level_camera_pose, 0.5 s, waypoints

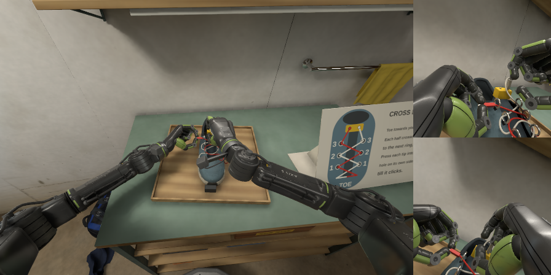R 6 427 454, -33 71 63, -11 -69 72, 3, tips 18 34 107, 18 60 108, 6 44 74, -10 40 66, -21 39 59. L -31 472 466, 89 41 20, -1 45 -89, 0, tips 18 -38 106, 19 -54 109, 6 -45 63, -10 -42 56, -22 -42 51. Base. Camera 575, 0 71 71, 100 0 0
R501607364467571563489431572003t500500500i500500500m500500500r500500500l500500500 L492618366589541520499545411000t500500500i500500500m500500500r500500500l500500500 B500500500

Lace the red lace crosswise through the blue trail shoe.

R497602362442569543494444582003t499500500m500499500 L485612367570568522485544412000t502486492i503514490m500501500r500501501l501500500
